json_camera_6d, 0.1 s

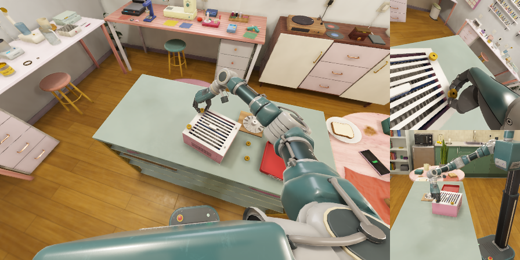R 37 -111 770, 0 52 85, -100 0 0, 18, tips 15 27 124, 24 60 126, 6 61 125, -10 42 56, -22 42 51. Base. Head -5 58. Camera 728, 0 -53 -85
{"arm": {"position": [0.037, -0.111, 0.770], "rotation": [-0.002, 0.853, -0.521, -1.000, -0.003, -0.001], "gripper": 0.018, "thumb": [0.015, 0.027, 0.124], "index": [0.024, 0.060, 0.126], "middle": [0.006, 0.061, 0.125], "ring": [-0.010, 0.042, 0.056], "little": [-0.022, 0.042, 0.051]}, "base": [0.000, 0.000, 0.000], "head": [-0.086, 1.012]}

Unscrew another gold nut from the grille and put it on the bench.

{"arm": {"position": [0.037, -0.111, 0.770], "rotation": [0.385, 0.786, -0.484, -0.923, 0.329, -0.199], "gripper": 0.003, "thumb": [0.015, 0.034, 0.123], "index": [0.023, 0.055, 0.124], "middle": [0.006, 0.057, 0.124], "ring": [-0.011, 0.043, 0.056], "little": [-0.021, 0.041, 0.051]}, "base": [0.000, 0.000, -0.001], "head": [-0.084, 1.009]}
